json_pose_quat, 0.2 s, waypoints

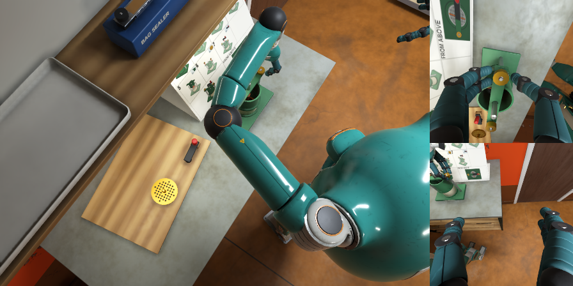R 320 -375 312, 66 25 -71, 35 -94 0, 126, tips 0 -75 146, 12 74 147, -12 74 147. L 514 4 155, -1 0 -100, -89 -46 1, 32, tips 0 25 145, 12 -24 146, -12 -24 146. Base. Camera 159 435 1048, 25 -17 -95, -58 -81 -1
{"right": {"position": [0.320, -0.375, 0.312], "rotation": [0.069, -0.910, -0.161, -0.377], "gripper": 0.126, "thumb": [0.000, -0.075, 0.146], "index": [0.012, 0.074, 0.147], "middle": [-0.012, 0.074, 0.147]}, "left": {"position": [0.514, 0.004, 0.155], "rotation": [0.003, 0.853, -0.521, -0.001], "gripper": 0.032, "thumb": [0.000, 0.025, 0.145], "index": [0.012, -0.024, 0.146], "middle": [-0.012, -0.024, 0.146]}, "base": [0.000, 0.000, 0.000]}

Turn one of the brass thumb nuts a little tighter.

{"right": {"position": [0.319, -0.375, 0.312]}, "left": {"position": [0.513, 0.008, 0.177], "rotation": [0.004, 0.861, -0.508, -0.001], "gripper": 0.037, "thumb": [0.000, 0.028, 0.145], "index": [0.012, -0.027, 0.146], "middle": [-0.012, -0.027, 0.146]}}
